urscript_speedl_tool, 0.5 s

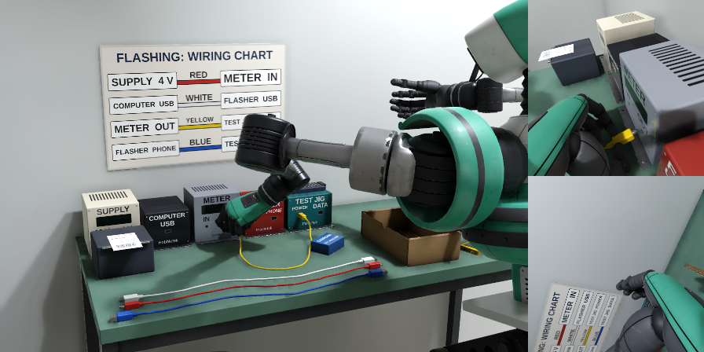R 305 150 1397, -95 -11 28, 22 39 90, 96, tips 15 -12 123, 21 106 124, 4 106 125, -13 107 122, -28 104 102. L -76 496 1399, -22 88 42, 92 4 40, 2, tips 20 -34 107, 19 -56 108, 7 -46 61, -10 -44 55, -22 -42 50. Base. Camera 527, 0 25 97, 100 0 0

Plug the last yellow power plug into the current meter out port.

speedl(in_tool([0.000, 0.000, 0.000, 0.00, 0.00, 0.00]), a=5) # right
rq_move(0) # right
set_thumb([0.000, 0.000, 0.000]) # right
set_index([0.000, 0.000, 0.000]) # right
set_middle([0.000, 0.000, 0.000]) # right
set_ring([0.000, 0.000, 0.000]) # right
set_little([0.000, 0.000, 0.000]) # right
speedl(in_tool([0.008, 0.003, -0.002, -0.14, 0.00, 0.24]), a=5) # left
rq_move(255) # left
set_thumb([0.000, 0.000, 0.000]) # left
set_index([0.000, 0.000, 0.000]) # left
set_middle([0.000, 0.002, 0.002]) # left
set_ring([0.000, 0.000, 0.000]) # left
set_little([-0.001, 0.000, 0.002]) # left
set_base([0.000, 0.000, 0.000])
